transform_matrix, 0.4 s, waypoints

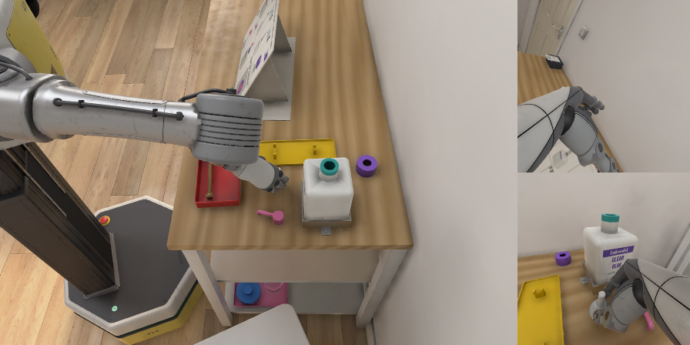R 563 -245 55, 43 25 -87, 50 -87 0, 7, tips 16 32 134, 18 64 135, 7 47 75, -11 43 67. L 609 174 449, 51 -79 -34, -78 -59 19, 104, tips 9 10 133, 25 -112 135, 7 -113 135, -11 -113 131. Base. Camera 379 -828 927, 13 57 -81, 95 -32 -8
right matrix: 0.752 0.497 0.433 0.563 0.431 -0.868 0.247 -0.245 0.498 0.000 -0.867 0.055; gripper: 0.007; thumb: 0.016 0.032 0.134; index: 0.018 0.064 0.135; middle: 0.007 0.047 0.075; ring: -0.011 0.043 0.067
left matrix: 0.354 -0.784 0.510 0.609 -0.167 -0.590 -0.790 0.174 0.920 0.195 -0.339 0.449; gripper: 0.104; thumb: 0.009 0.010 0.133; index: 0.025 -0.112 0.135; middle: 0.007 -0.113 0.135; ring: -0.011 -0.113 0.131
base: 0.000 0.000 0.000

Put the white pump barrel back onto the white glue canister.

right matrix: 0.753 0.497 0.432 0.570 0.431 -0.868 0.248 -0.254 0.498 0.000 -0.867 0.135; gripper: 0.000; thumb: 0.017 0.050 0.129; index: 0.020 0.047 0.129; middle: 0.007 0.048 0.071; ring: -0.011 0.045 0.062
left matrix: 0.354 -0.784 0.510 0.609 -0.168 -0.590 -0.790 0.174 0.920 0.194 -0.341 0.449
